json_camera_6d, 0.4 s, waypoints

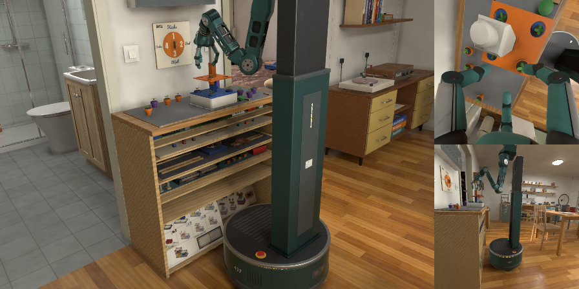R -63 -400 1723, -1 82 57, 47 51 -73, 68, tips 0 -42 152, 37 21 152, -37 21 153. Base. Camera 1307, -4 -93 -37
{"arm": {"position": [-0.063, -0.400, 1.723], "rotation": [0.885, -0.256, 0.389, 0.465, 0.506, -0.726], "gripper": 0.068, "thumb": [0.000, -0.042, 0.152], "index": [0.037, 0.021, 0.152], "middle": [-0.037, 0.021, 0.153]}, "base": [0.000, 0.000, 0.000]}

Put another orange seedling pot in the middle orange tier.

{"arm": {"position": [-0.191, -0.373, 1.790], "rotation": [0.831, -0.258, 0.492, 0.555, 0.345, -0.757], "gripper": 0.068, "thumb": [0.000, -0.042, 0.152], "index": [0.037, 0.021, 0.152], "middle": [-0.037, 0.021, 0.153]}, "base": [0.000, 0.000, 0.000]}
